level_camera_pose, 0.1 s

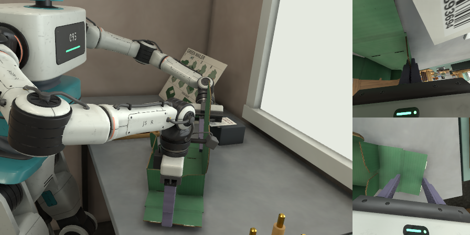R 24 506 695, 0 100 3, -7 3 -100, 72. L 133 488 1030, -3 63 -78, 100 -3 -6, 2. Base. Camera 536, 3 35 94, 100 -8 0
R506626424500600503493503400072 L533622508497563422600497494002 B500500500

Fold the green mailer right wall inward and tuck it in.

R507621429500600506494506400070 L533625507497563422600498494000
